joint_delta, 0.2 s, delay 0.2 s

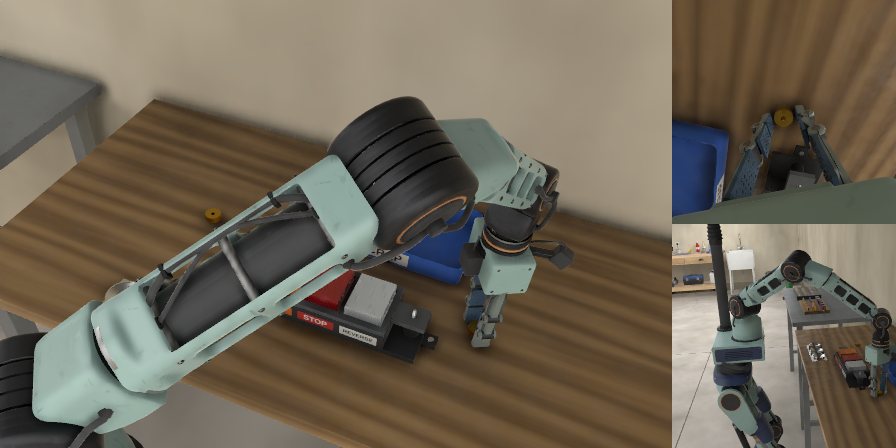R joints 51 55 28 80 -29 52 -133, 524 -319 887, 1 1 -100, -88 -47 -1, 37. Torso joints 396. Base. Camera -139 -317 1660, 69 25 -68, 38 -93 4

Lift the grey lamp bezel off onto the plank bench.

R500405513517549567563540 B500500500
